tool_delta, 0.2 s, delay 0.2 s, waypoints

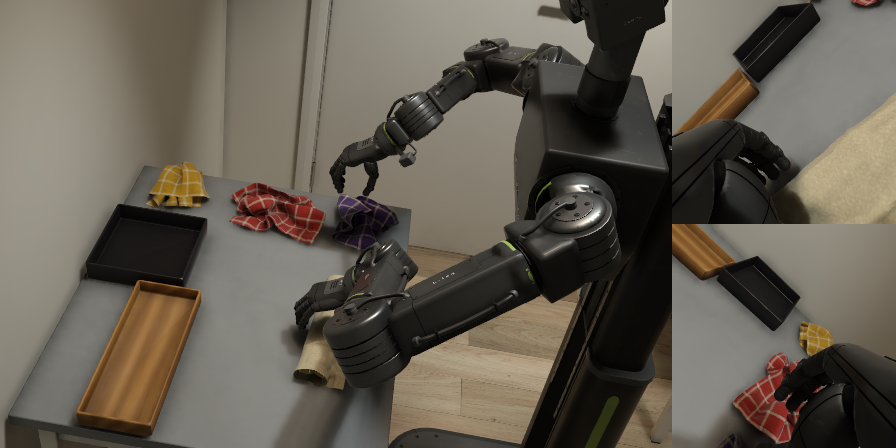R 135 959 1291, 0 100 0, -99 0 14, 36, tips 12 15 104, 18 64 105, 3 64 105, -11 64 102, -23 66 92. L 93 1077 1051, 0 100 2, 98 1 -21, 52, tips 12 -7 104, 18 -72 105, 3 -72 105, -11 -73 102, -23 -74 92. Base. Camera 1111, 7 63 77, 99 -11 0

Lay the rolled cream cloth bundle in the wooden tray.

R500500500500500500501t500500500i500499500m500499500r500499500l500500500 L500502511499500501501t500499500i500499500m500500500r500500500l500500500 B500500500
